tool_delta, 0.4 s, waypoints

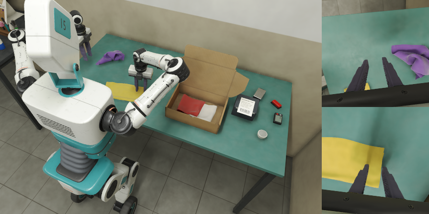R -114 978 932, -6 100 1, 98 6 -18, 37. L -454 890 1135, 0 100 0, 34 0 94, 39. Base. Camera 1018, 0 77 63, 100 -1 0

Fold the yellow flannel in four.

R500504527500500498500 L500500500 B500500500
